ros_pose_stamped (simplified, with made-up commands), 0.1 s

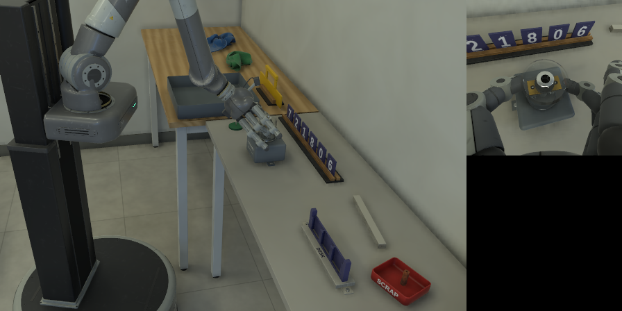R 600 163 111, 78 5 -63, 8 -100 2, 51, tips 0 -39 166, 30 103 173, 0 36 167, -30 95 176. Base. Camera 590 -1248 829, -6 86 -51, 99 10 4
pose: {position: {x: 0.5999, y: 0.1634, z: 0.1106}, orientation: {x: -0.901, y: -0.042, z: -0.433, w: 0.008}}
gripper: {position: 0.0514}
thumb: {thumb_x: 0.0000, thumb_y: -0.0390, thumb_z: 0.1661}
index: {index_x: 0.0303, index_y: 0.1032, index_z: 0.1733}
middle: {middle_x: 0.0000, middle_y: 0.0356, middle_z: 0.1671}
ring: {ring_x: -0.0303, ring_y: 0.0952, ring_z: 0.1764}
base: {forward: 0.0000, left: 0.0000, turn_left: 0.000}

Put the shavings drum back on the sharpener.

pose: {position: {x: 0.5985, y: 0.1637, z: 0.1136}, orientation: {x: -0.900, y: -0.042, z: -0.433, w: 0.007}}
gripper: {position: 0.0364}
thumb: {thumb_x: 0.0000, thumb_y: -0.0206, thumb_z: 0.1599}
index: {index_x: 0.0303, index_y: 0.1088, index_z: 0.1693}
middle: {middle_x: 0.0000, middle_y: 0.0076, middle_z: 0.1569}
ring: {ring_x: -0.0303, ring_y: 0.0951, ring_z: 0.1764}
base: {forward: -0.0002, left: 0.0000, turn_left: 0.000}
